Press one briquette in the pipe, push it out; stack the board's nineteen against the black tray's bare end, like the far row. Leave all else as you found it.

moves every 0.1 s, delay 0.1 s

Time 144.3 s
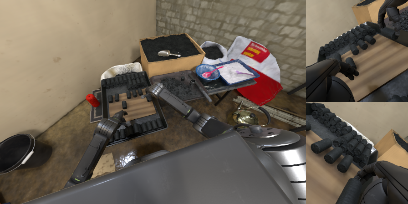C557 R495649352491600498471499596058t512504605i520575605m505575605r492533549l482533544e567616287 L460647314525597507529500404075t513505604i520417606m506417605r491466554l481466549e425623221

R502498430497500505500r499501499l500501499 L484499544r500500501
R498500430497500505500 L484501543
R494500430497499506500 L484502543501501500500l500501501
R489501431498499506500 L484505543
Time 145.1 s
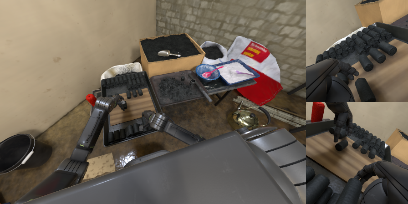C557 R487651307477597493470499596058t512504605i520575605m505575605r491535548l482535543e573624259 L448651344525597507528500404075t513505604i520417606m506417605r491466555l482467550e426618246

R488518488 L495519515
R496513496500499501500 L498513506
hold
hold
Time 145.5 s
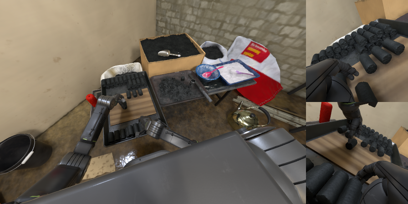C557 R484656304475597492470500595058t512504605i520575605m505575605r491535548l482535543e572624257 L447656348525597507528500404075t513505604i520417606m506417605r491466555l482467550e427617248

L500501499
hold
hold
hold
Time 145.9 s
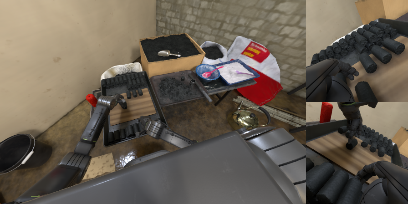C557 R484656304475597492470500595058t512504605i520575605m505575605r491535548l482535543e572624257 L447656348525597508528500404075t513505604i520417606m506417605r491466555l482467550e427617248

hold
R500501500t500505500i500498500m500498500 L500509499t500494500i500505500m500506500
Rt499500500i500500501m500499500 L500517499t500488500i500510500m500511500
Rt500499500i500501500m500501500 L500517499t500488500i500511500m500512500
R500499499t500499500i500502500m500502500 L500509499500499500500t500498500i500499500m500501500
Rt501498500i500502500m500503500 Lt500495501i500499500m500501500r500500499l501500499
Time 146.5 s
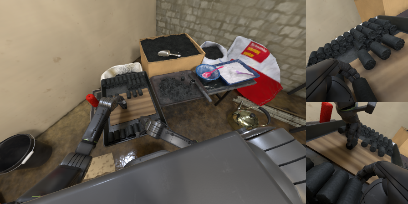C557 R484656304475597492470500595060t512503605i520576606m505575606r491535548l482535543e572624257 L447661348525597508528500404059t513497604i520425606m506425605r491466555l482467550e428618248

R500496499t500497500i500503500m500503500 L501499499t500492501i499501500m499502500r500500497l501500498
R500487500t500494500i500506500m500506500r500499502l500499502 L501490500
R500477503t500495500r500499505 L500481498t500492500i500504500m500505500l501500498
R499471516l500498504 L499471491r500500498l501500498
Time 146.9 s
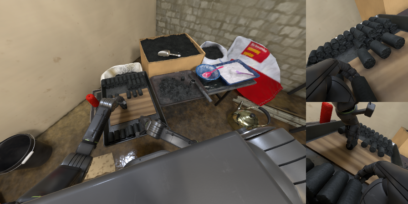C557 R484655304475597492470500595068t512499605i520580606m505580606r492535548l482535543e572624257 L447661348525597508529500404059t513495605i520424606m505424605r492466553l482467549e428618248

R498472532l500500503 L499467480r500500498
R496479548500499500500r500500502l500500503 L500470467r500500498l500500498e484503475
R495488557 L502478457r500500498l500500498
R495495561500499500500r500500502 L504487450
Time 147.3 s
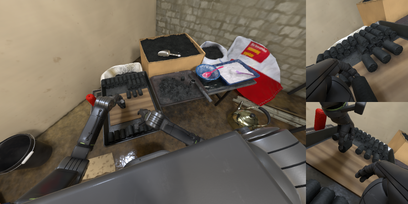C557 R483646313475597492469500595075t512496605i520583606m505583606r492534553l481534548e569624265 L447650342525597508529501404058t513496605i520425605m506425605r492466551l483467546e425619243

R496498562l501500501 L507493448r500500498l500499498
R496499563r500500502 L509497447
R495499563501499500500 L510499447
R495501563l500499501e483484539 L512501447r500499499l500499499
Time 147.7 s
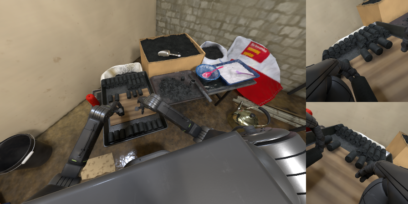C557 R481645335476597491468501595075t512496605i520583606m505583606r492534555l482534549e563621279 L449647325524597508530501404058t513496605i520425605m506425605r492466549l482466544e421621229

R495503562e482482538 L513503448499499500500
R495505562 L515506449
R494508562 L515509452
R493512560 L512514461r500499499l500499499
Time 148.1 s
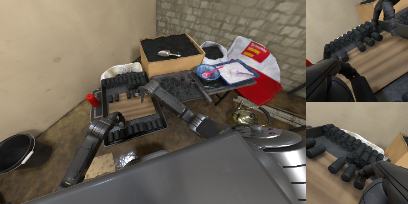C557 R479646360476597491467501594075t512496605i520583606m505583606r492534556l482533550e554613295 L454648305524597508530500405058t513496605i520425605m506425605r492465548l482466543e422621208

R493517556501500500500 L509517472
R494523543 L505518484
R496525528 L502516492
R498519513 L501510497
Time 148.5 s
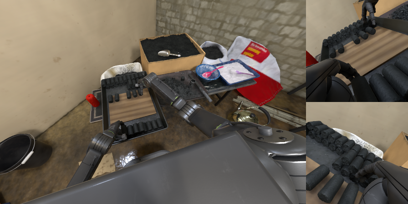C557 R476651377476597490467501594075t512496605i520583606m505583606r492534556l482533550e545607303 L457653296524597508530500405058t513496605i520425605m506425605r492465547l482465542e423620201

R500510504501500500500 L500505499
hold
hold
hold
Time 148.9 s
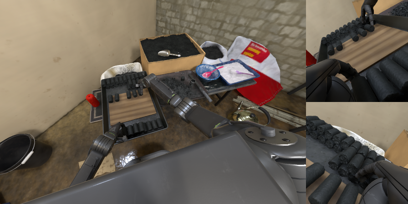C557 R476656380475597491467500594075t512496605i520583606m505583606r492534556l482533550e542605304 L457656295524597508530500405058t513496605i520425605m506425605r492465547l482465542e423620200

hold
hold
R501509499t500505500i500496500m500495500 L501500500t500496500i500502500m500502500
R501518499500501500500t500511500i500490500m500489500 Lt500499500i500501500m500501500
R500517499t500511500i500490500m500489500 Lt500501500i500499500m500499500
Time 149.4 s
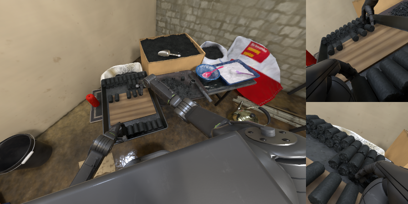C557 R476658380476597491467500594069t512499605i520580606m505580606r492534556l482533550e541605304 L457656295524597508530500405059t513496605i520425605m506424605r492465547l482465542e423620200

R500510499t500503500i500498500m500500499 L500499499t500501500i500498500m500498500
R500503499t500503500i500502500m500500499r500500499 L500498499t500502500i500497500m500497500
R500499498t501508500i499500500m500497499r500500497l501500498 L500496500t500503500i500497500m500497500
R501488497i499498500m500496500 L500487500t500505500i500495500m500494500r500500502l500501503
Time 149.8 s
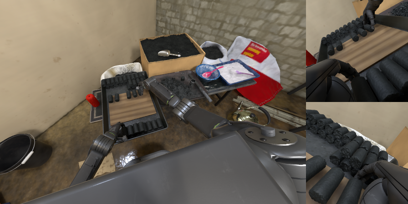C557 R476661380475597491467500595060t512503605i520576606m506576605r492534555l482533550e540605304 L457656295524597508530500405064t513498605i520422605m506422605r492465547l482465542e423620200

R502478492t500508500i500495500m500494500l501500498 L499477502t500505500r500501503l500501502e494499508
R506472477t500508500m500493500r500500498l501500498 L493471513499500503500i500497500r500502506l501502505e492501522
R509472460r500500498 L484472528498500506500r500501505l500501502
R512478446t500509500r500500498l500500498 L476479542498500507500l501502503
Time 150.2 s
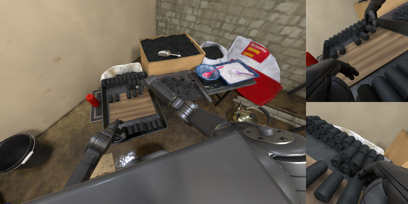C557 R477654376476597492468500595058t513504605i520575606m506575605r492534552l483533547e544607302 L456649298523597507530500405074t513504605i520417605m506417605r492466552l482467546e422620203

R513484440r500500498l500500498 L472487549498499507500r500500502l501501502
R514491437500501500500 L470494552498499506500r500500502
R514495437r500500498l500500498e533518464 L469497553499499506500l500500501
R514498437 L468499554499500506500l500500501
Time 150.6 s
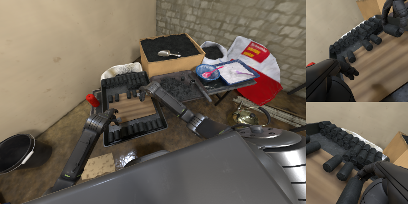C557 R482649355476597493469499595058t513504605i520575606m506575605r492533550l482533545e557616290 L445645315515599504531499405075t513504605i520417605m506417605r492466555l483468549e419621220

R514500437499500500500 L469500554499500506500
R514501436t499509500r500501499l500501499 L469501554499499505500
R514501436 L469503554499499505500l500499501
R514503436499501500500 L469505554500499505500
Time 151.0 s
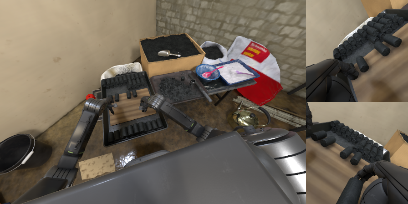C557 R487649333475597493469499595058t512504605i520575606m506575605r492534548l482534543e567621277 L434645334509600502531499405075t513504605i520417605m506417605r492466555l482468549e418618237

R513505438 L470508554500500505500
R512508443r500501499l500501500 L471512553
R510511452e519499467 L474517550500500503500
R506515468 L481523538
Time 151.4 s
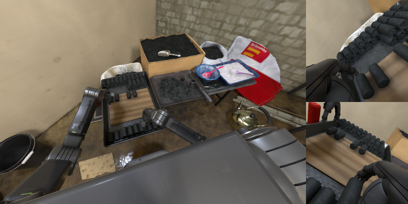C557 R491651313475597493470499595058t512504605i520575606m506575605r492535548l482534543e575623262 L423648353504600500531499405075t513504605i520417605m506417605r492466555l482467550e419611254

R504516483 L489525524
R502512493 L495519511
hold
R500501499
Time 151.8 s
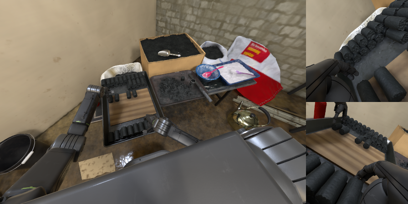C557 R493656307475597492470500595058t512504605i520575606m506575605r492535547l482535543e579622255 L419655361503600500531499405075t513504605i520417605m506417605r492466555l482467550e423606264

hold
Rt501509500r499501499
Rt501507500i500497500m500496500 L500502499t500499500i500502500m500502500
R500500499t500502500i500499500m500499500r501500500 L500510499t500493500i500508500m500508500
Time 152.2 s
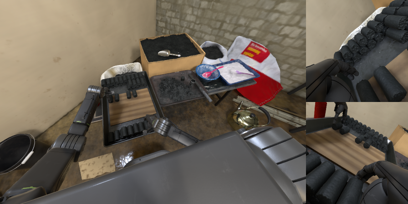C557 R493656307475597492470500595058t512504605i520575606m506575605r492536547l482535543e579622255 L419656361503600501532500405074t513504605i520417605m506417605r492466555l482467550e423606264

R500501499t500499500i500501500m500501500r501499500 L500517499500500501500t500489500i500511500m500512500
R500500499t500499500i500502500m500501500 L500516499t500490500i500510500m500511500
R500499500t500498500i500502500m500502500 L500509500t500499500i500499500m500505500
R500498500t500498500i500503500m500503500 Lt500498500i499500500m500501500
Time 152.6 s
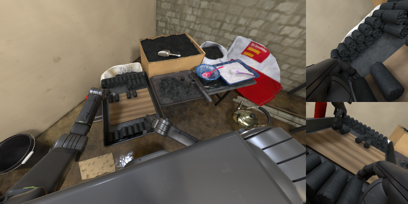C557 R493656307475597492470500595062t512502604i520577605m506577605r492535547l482535543e579622255 L419661362502600501532500405059t513498605i520426605m506426606r492466555l482467550e424606265

R500496500t500494500i500506500m500506500r500500501l500500501 L500500499t500492500i499503500m499502499r500500498l500500498
R500488499t500494500r499501504l500500502 L501489496t500491500m499503499
R499478502r499499504l500499503 L503478491t501491500i500505500m500505499r500500497
R495472514l501498505 L509472478501500498500l501500498e485510476
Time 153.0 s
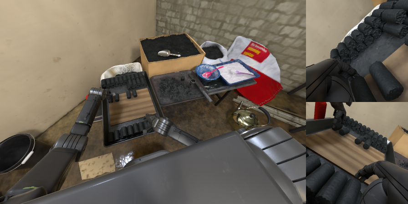C557 R493654307475597492470500595073t512497604i520583605m506582605r492535549l482535545e579622255 L419659361502600501532500405058t513496605i520426605m505425605r492466554l482467549e424607264

R489471529r500498503 L515472463501500497500r500500498
R483479543r500499503l500499503 L520478450501500495500t500491500m500505500r500500498l501500498
R479487551 L523484444501501494500
R478494555r500500502l500500501 L524491441501501493500r500500498l500500498
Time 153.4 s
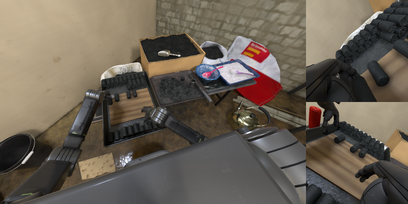C557 R488645317475597492470500595075t512496604i520583605m506583605r492533553l482533549e573623264 L424651348506600502532500405058t513497605i520426605m506426605r492466551l483467546e419612253

R477497557 L525496440501501493500
R478499557e470491541 L524498440501500493500r499500498l500500498
R478500557e470488540 L525499440502500494500
R478501557e470485539 L525500440502501494500
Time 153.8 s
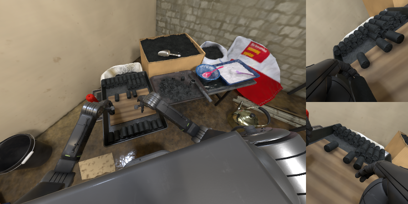C557 R480645337476597492470501595075t512496604i520583605m506583605r492533555l482533550e562622278 L433649328513599505531500405058t513497605i520426605m506426605r492466549l482467544e417618234

R477503557e469482537 L525501441501501494500
R478505557e472476541 L525503441501501493500r500499499l500499499
R479508557e471473540 L524505442501501493500
R480513556 L522508447
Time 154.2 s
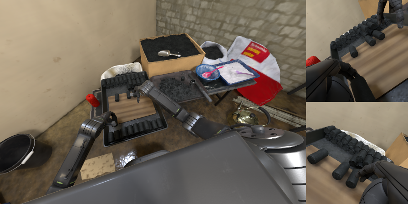C557 R472646357476597491469501595075t512496604i520583605m506583605r492533555l482533550e551615292 L442650308520598507531501405058t513497605i520426605m506426605r492466548l482466543e417619214

R482517552 L519511455500500496500
R486522539 L513515470
R492524525 L507516484
R497519512 L503512493
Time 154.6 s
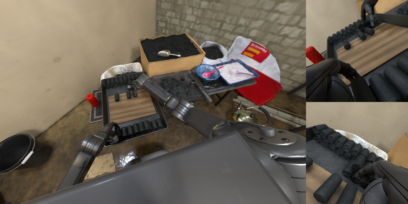C557 R465653375475597491470501595075t512496604i520583605m506583605r492533555l482533550e537605303 L448654293524597508531500405058t513497605i520426605m506426605r492466548l482466543e419617196

hold
hold
L501500500
hold
hold
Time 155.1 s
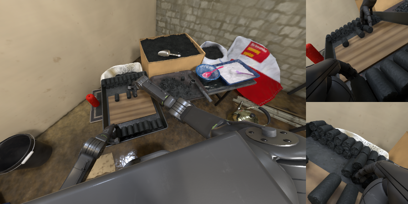C557 R465656376475597492470500595075t512496604i520583605m506583605r492533555l482533550e535604303 L449656293525597507530500405058t513497605i520426605m506426605r492466548l482466543e420617196

hold
R501509499t500506500i500495500m499494500 L500500499t500495500i500502500m500502500r500499500
R501518499t500511500i500489500m499489500 Lt500499500i500501500m500501500r500500499
R501517499t500511500i500489500m500488500 Lt500501500i500499500m500499500r500501500
R501509499t500502500i499500500m500499500 L500499500t500502500i500498500m500498500r500501500
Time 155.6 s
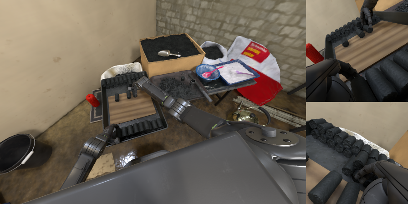C557 R465659376475597492470500595063t512501605i520577606m505577605r492533555l482533550e534604303 L449656293525597507530500405059t513497604i520426605m506426605r492465547l482466543e420617196

Rt500506500i499501500m500499500r500501499l500500499 Lt500502500i500497500m500497500
R501500499t500509501i499499501m500497500r500500497l501500498 L501496500t500503500i500497500m500497500
R502487500i500497500 L501487499t500505500i500493500m500493500r500500503l500501503e494497502
R505476498t500509500i500495500m500494500r500500498l501500498 L500477502r500501503
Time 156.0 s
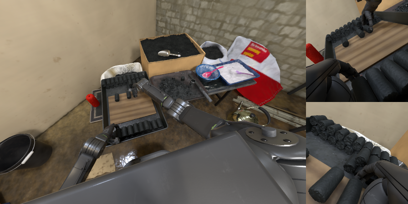C557 R465661376475597492470500595059t513504605i519576606m505576605r492534554l482533549e534604303 L449656293525597507530500405065t513500604i520423605m506423605r492466547l482466543e420617196

R516467487r500500498l501500498 L497471515501501500500r500500505
R528467472r500500498 L493472530r500500504l500500504
R537473459r500500498l500500498 L489479545500502500500r500500502
R539482450r500500498l500500498e556523473 L487487554500502500500r500500502
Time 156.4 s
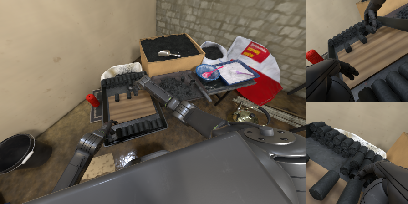C557 R470652372475597493470500595058t512504605i520575606m505575605r492533551l483533546e542608301 L448648297525597508530500405075t513504604i520417605m506417605r492467553l482467547e417617201

R538490446 L486494558500502500500
R537495443 L486497559l501500501
R534498442r500501499l500501499 L485499559501501500500r500500501
R532499440 L485500560501501500500
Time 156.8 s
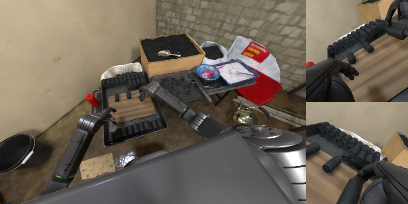C557 R483647354475597493470499595058t512504605i520575606m505575605r492533549l482533545e561616290 L443645317525597506528499404075t513504604i520417605m506417605r492467554l482467549e416619221

R528501438 L485501560
R525502437 L485503560501501501500
R522504436t501509500r500501499l500501499e535502460 L485506559
R520506437 L485508558501501501500
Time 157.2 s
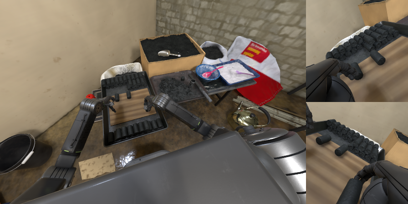C557 R493647333475597493470499595058t512504605i520575606m505575605r492534548l482534544e576619276 L437645338525597506526499403075t513504604i520417605m506417605r492467555l482467550e417616239

R517511442 L485513556
R514516451 L486517553
R509520467t500509500r499501499 L489523540
R505520483 L493525525
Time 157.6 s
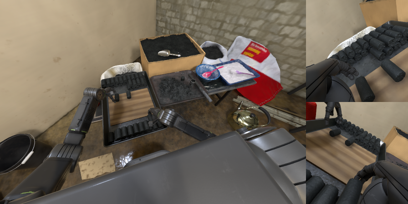C557 R500650313475597493470499595058t513504605i520575606m505575605r492535548l482535543e586618262 L431649358525597506525499403075t513504604i520417605m506417605r492467555l482467550e421610258

R502514494 L497519511
hold
L499503500
hold
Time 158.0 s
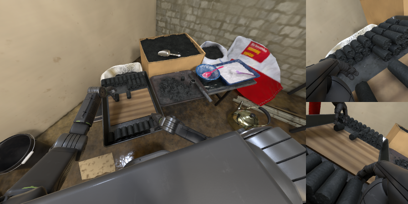C557 R501656309475597492470500595058t513504605i520575606m505575605r491536547l482535543e588618258 L430656365525597506525500403075t513504604i520417605m506417605r492467555l482467550e424606264

hold
hold
hold
Rt500505500i500498500m500497500 L500509499t500494500i500506500m500506500
R500500500t501500500i500500501m500499500 L500517499t500488500i500511500m500511500
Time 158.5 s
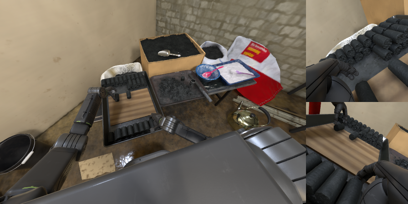C557 R501656309475597492470500595058t513504605i520575606m505575605r491536547l482535543e588618258 L429656365525597507525500403074t513504604i520417605m506417605r492467555l482467550e424606264

Rt500499500i500501500m500501500 L500517499t500488500i500512500m500512500
Rt500498500i500502500m500502500 Lt500498500i500501500m500501500
R500499499t499498500i500502500m500503500 Lt500493501i500501501m499502500r500499499l500500499
R500496499t500497500i500503500m500503500 L500500499t500491501i499502501r500500497l500500498
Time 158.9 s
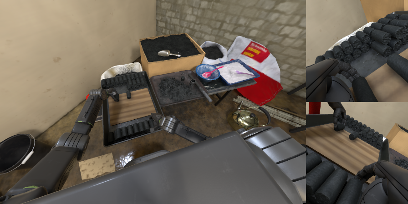C557 R501656310475597492470500595062t513502605i520576606m505576606r491536547l482535543e588618258 L429661365525597507525500403059t513497604i520425605m506425605r492467555l482467550e425606265

R500487499t500494500i500505500m500506500r500500502l500500502 L499488498t500491500i499505500m500504500
R498478502r500499503l500499503 L498476495m500505500r500500498l501500498
R487475515500501500500r500499506l500498505 L497467480r500500498l501500498
R475478529i500501500r500499505 L496466462500499500500i500504500r500500498
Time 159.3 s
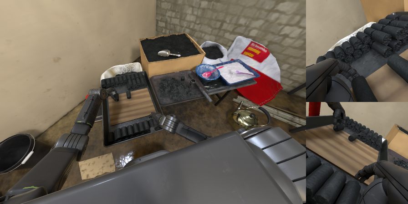C557 R501653309475597492470500595073t513496605i520582606m506582606r491535549l482534545e588618258 L429658364525597507525500403058t513496605i520425606m505425605r492467552l482467548e424607264

R466486541500501500500r500500503l500500502e459509538 L496473446r500500498l500500498
R462492546r500500502l501500501e456506540 L498482438499499501500
R462496548500501500500l501500501e455503539 L502490435499499501500t500491500r500500498l500500498
R462498549e454500537 L505495433499499501500e481511441
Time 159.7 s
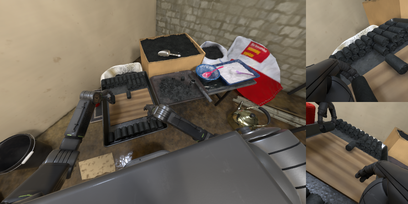C557 R489647324475597492471500596075t513495605i520583606m506583606r491534554l482533549e571621273 L428648346523597507527501404058t513496605i520425605m505425605r492467550l482467545e415614243

R462499549r500500501l500500501e454496535 L507498433499499501500
R461499549501501501500e454492534 L509499433499499501500
R461500549e456487534 L513500434499499501500r499499499l500499499
R462502549r500499501e461479541 L517501434499499501500
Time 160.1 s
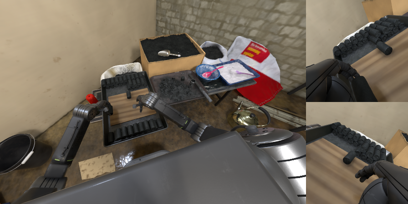C557 R477647339475597492471501596075t513495605i520583606m506583606r491534555l482533550e559620282 L430647325522597507528501404058t513496605i520425605m505425605r492467549l482467544e412616227

R463504549501501500500e465471546 L519504435
R465506550e462468542 L519507437499499501500
R467509551501502500500e455469533 L518511443r500499499l500499499
R469513548e450469524 L515515452
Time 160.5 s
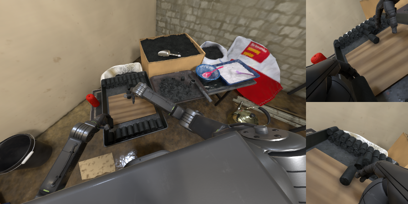C557 R462649358476597492472501596075t513495605i520583606m506583606r491533556l482533550e541609300 L437649301520598507530501405058t513496605i520425605m505425605r491466548l482466543e412614201

R477518539 L510519468499500500500
R486520527 L505520484
R494516514 L503514494r500498500
hold
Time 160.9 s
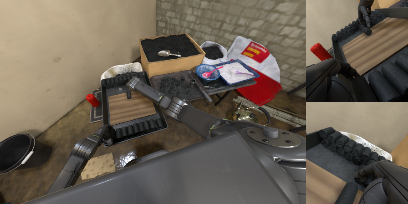C557 R454655371475597492473501596075t513495605i520583606m506583606r491533556l482533550e528600304 L440655290520598507530500405058t513496605i520425605m505425605r492465547l482465543e414613193

L501501499
hold
hold
hold
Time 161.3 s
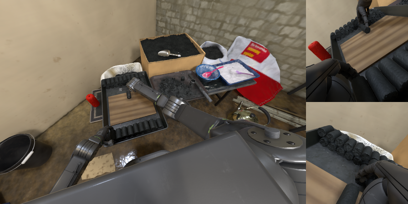C557 R454656372475597493473500596075t513495605i520583606m506583606r491533556l482533550e527600304 L440656290520598506530500405058t513496605i520425605m505425605r492463547l482465543e414613193

R501509499t500503500i500499500m500498500 Lt500493500i500503500m500503500
R501517499t500508500i500493500m500492500e494495501 L501500500t500498500i500501500m500501500
R501517499500501500500t499512500i500490500m500489500e495494503 Lt500501500i500499500m500499500
R501509500t499510500i500491500m500489500e498494504 L501499500t500501500i500499500m500499500
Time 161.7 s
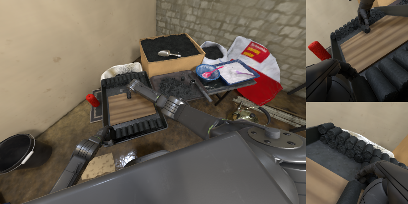C557 R454660372475597493473500596064t513501605i520578606m506578606r491533556l482533550e526600304 L440656290520598506530500405059t513497605i520425605m505425606r492463547l482465543e414613193

Rt500499500i500498500m500499500e500496503 Lt500502500i500498500m500498500
R502499500t500504501i500502500m500499500r500500499 L500497500t500502500i500497500m500497500
R504489500t500510500i499500500m499497499r500500498l501500498 L500494500t500505500i500494500m500494500r500501501l500501501
R508478499i500498500r500500497 L500489500t500505500r500500503
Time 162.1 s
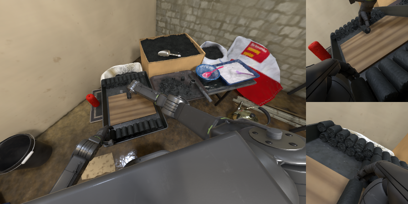C557 R454661372475597493474500597060t513503605i520576606m506575606r492533555l482533550e526598305 L440656290520598506530500405065t512499605i520422605m505422606r492463547l482465543e414613193

R523470494t500508500m500495499 L501484499t500504500m500496500r500501504l500502504
R539469487500499500500i500496500r500500498l501500498 L501481499i500499500r500503504l500501503
R552475479m500494500r500500498 L499476499r500502504
R556481473i500497500r500500498l500500498 L497472500r500501504l501500504
